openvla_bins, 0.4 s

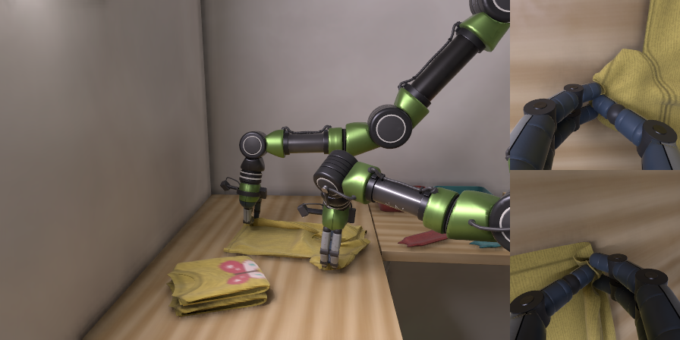R -9 137 1326, 4 69 72, 25 -71 66, 0, tips 0 -9 144, 12 3 147, -12 4 146. L 172 208 1043, -7 96 25, 31 -22 93, 0, tips 0 6 144, 12 -3 147, -12 -3 146. Base. Camera 467, -3 -97 -23

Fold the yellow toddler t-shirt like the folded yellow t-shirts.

126 129 125 128 128 128 0 128 128 128 128 128 128 128 128 128 128 128 127 128 128 128 0 128 128 128 128 128 128 128 128 128 128 128 128
